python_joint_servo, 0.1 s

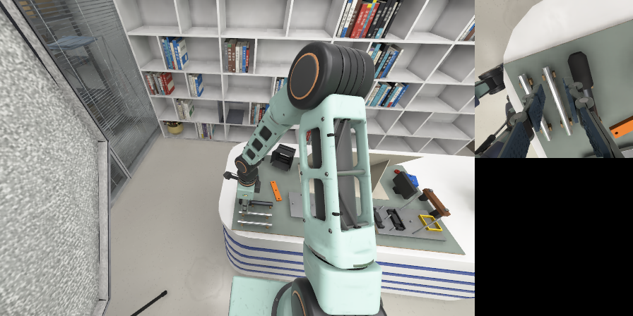R joints -6 41 18 121 -34 22 -35, 403 151 81, 0 0 -100, 100 -6 0, 32. Torso joints 385. Base. Camera 1 145 787, 69 7 -72, 11 -99 0
arm.servo_j([-0.106, 0.718, 0.322, 2.120, -0.587, 0.391, -0.604])
arm.gripper.move(0.032)
torso.move(0.385)
base.move(0.000, 0.000, 0.000)

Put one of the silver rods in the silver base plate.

arm.servo_j([-0.116, 0.740, 0.317, 2.116, -0.620, 0.365, -0.629])
